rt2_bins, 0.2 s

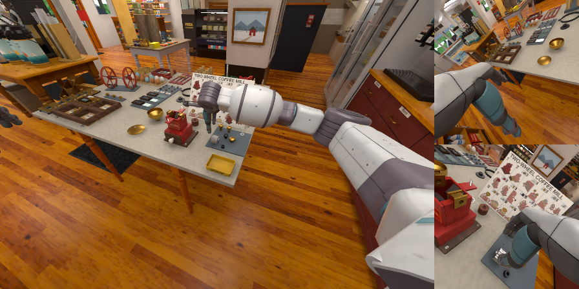R 805 -234 127, 1 1 -100, 87 -49 0, 58, tips 21 19 153, 34 97 155, 9 97 154. L 717 411 335, 1 0 -100, -98 -18 -1, 119, tips 22 14 151, 34 -130 154, 9 -130 154. Base. Head -22 44. Camera 206 -31 593, 67 -27 -69, -37 -93 0

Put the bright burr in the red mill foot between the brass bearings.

0 121 117 116 127 129 98 131 128 128 128 128 128 128 128 128 128 128 128 128 128 128 128 0 128 128 128 128 128 128 128 128 128 128 128 128 128 128
